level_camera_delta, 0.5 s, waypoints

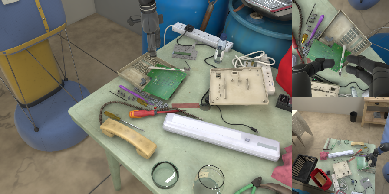R 27 626 870, 13 99 -4, 6 3 100, 29, tips 0 -26 159, 15 25 160, -15 25 160. Camera 754, -1 72 69, 100 1 0

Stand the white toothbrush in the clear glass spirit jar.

R502523502504505506500t500500500i500500500m500500500
